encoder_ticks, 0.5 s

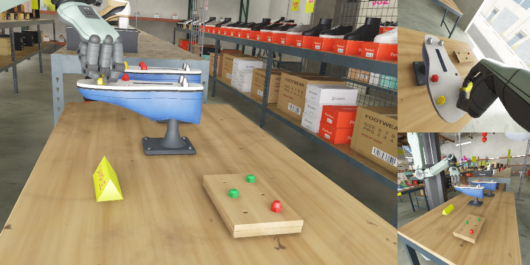R joints -92 -10 127 -37 -103 61, 184 343 161, 0 -1 -100, 96 29 0, 3, tips 23 40 128, 25 71 131, 8 54 76, -14 51 67. Torso joints 721. Base. Camera 932 64 297, -77 56 -29, 57 82 6
1005,1937,3493,1630,872,2743,3,23,40,128,25,71,131,8,54,76,-14,51,67,721,0,0,2048

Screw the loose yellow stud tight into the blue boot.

1172,1850,3566,1906,1121,2265,8,23,38,128,25,75,131,8,54,77,-14,52,68,721,0,0,2048
